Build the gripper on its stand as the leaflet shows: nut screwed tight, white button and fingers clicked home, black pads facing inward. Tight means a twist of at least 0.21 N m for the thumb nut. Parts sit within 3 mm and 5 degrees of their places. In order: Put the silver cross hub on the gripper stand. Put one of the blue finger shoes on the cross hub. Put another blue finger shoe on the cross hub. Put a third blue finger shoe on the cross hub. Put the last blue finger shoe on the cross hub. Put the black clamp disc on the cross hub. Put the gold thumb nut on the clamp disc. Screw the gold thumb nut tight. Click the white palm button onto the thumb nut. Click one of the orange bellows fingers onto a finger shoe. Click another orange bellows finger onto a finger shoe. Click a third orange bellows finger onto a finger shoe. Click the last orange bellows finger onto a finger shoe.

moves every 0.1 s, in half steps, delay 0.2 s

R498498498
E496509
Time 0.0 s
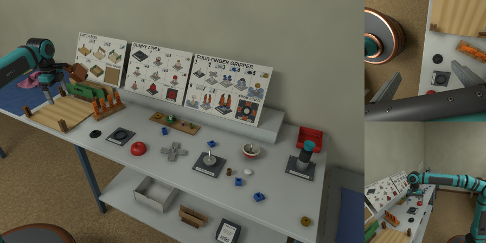C538 R346654501500600500514500599110

E487533
E474567
E461602
E451627
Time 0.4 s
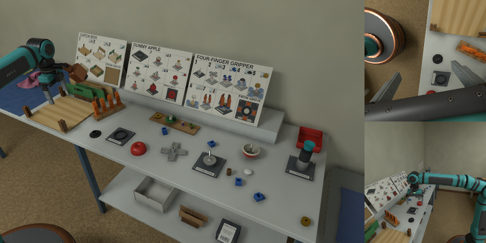C538 R346655501500600500514500599110

E447638
E449632
E457611
E470577
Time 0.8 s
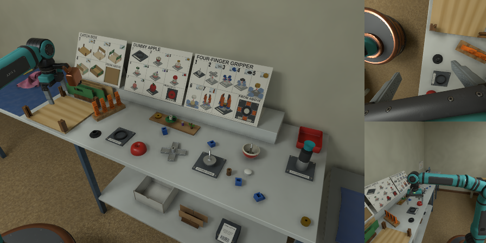C538 R346655501500600500514500599110

hold
hold
hold
hold
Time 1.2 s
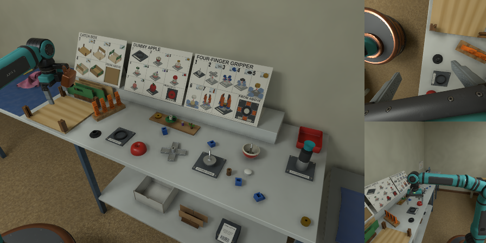C538 R346655501500600500514500599110

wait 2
R499496496500498498500
R512488486499490496500
R528476470501480490500
R556458448500464482500
